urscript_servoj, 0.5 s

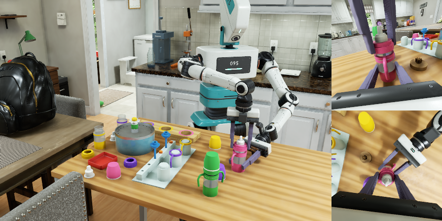R joints 98 17 -107 52 -75 84 -121, 611 -166 119, 0 0 -100, 44 90 0, 58. L joints 54 7 -79 58 -47 11 -79, 616 -173 35, 45 -85 -27, -88 -47 0, 56. Torso joints 400. Base. Camera 1735 -760 715, -92 22 -33, 23 97 0
servoj([1.7175, 0.2939, -1.8602, 0.9039, -1.3051, 1.4663, -2.1115]) # right
rq_move(140) # right
servoj([0.9455, 0.1262, -1.3708, 1.0100, -0.8244, 0.1861, -1.3846]) # left
rq_move(143) # left
set_torso([0.400])
set_base([0.000, 0.000, 0.0000])

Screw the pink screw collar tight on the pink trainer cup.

servoj([1.7553, 0.2820, -1.9474, 0.9020, -1.2260, 1.4322, -1.0782]) # right
rq_move(157) # right
servoj([0.9545, 0.1295, -1.3838, 1.0175, -0.8234, 0.1778, -1.3707]) # left
rq_move(159) # left
set_torso([0.398])
